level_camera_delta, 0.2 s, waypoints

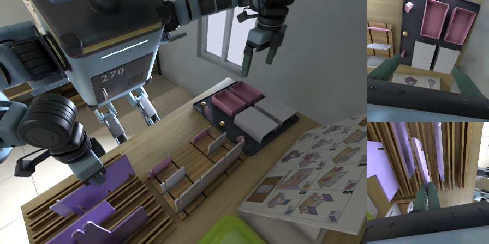R -230 423 207, 0 100 -1, -71 1 70, 4. L 230 323 539, 0 100 0, 81 0 58, 110. Base. Camera 1322, -3 73 68, 100 4 0

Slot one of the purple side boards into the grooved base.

R533486540501478501496 L500501500
